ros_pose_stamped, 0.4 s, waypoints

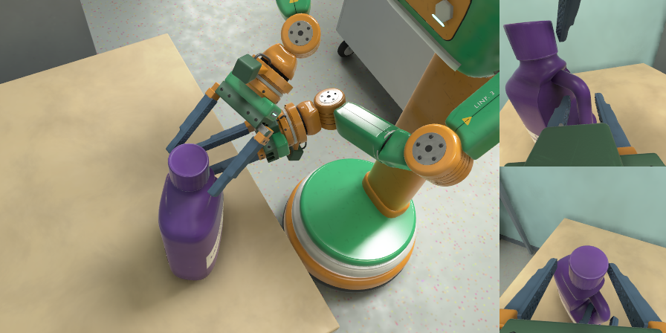R 522 44 270, 79 22 -57, 28 -96 2, 80. L 487 -14 178, 96 -14 -25, -14 -99 0, 38. Camera 639 364 834, -28 -44 -85, -89 46 6
right_pose: {position: {x: 0.5221, y: 0.0436, z: 0.2705}, orientation: {x: -0.876, y: -0.129, z: -0.460, w: 0.058}}
right_gripper: {position: 0.0798}
left_pose: {position: {x: 0.4868, y: -0.0145, z: 0.1785}, orientation: {x: 0.787, y: -0.055, z: 0.612, w: 0.045}}
left_gripper: {position: 0.0379}

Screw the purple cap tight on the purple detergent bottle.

right_pose: {position: {x: 0.4749, y: 0.0304, z: 0.3055}, orientation: {x: -0.876, y: -0.129, z: -0.460, w: 0.058}}
right_gripper: {position: 0.0800}
left_pose: {position: {x: 0.4207, y: -0.0073, z: 0.1952}, orientation: {x: 0.787, y: -0.055, z: 0.612, w: 0.046}}
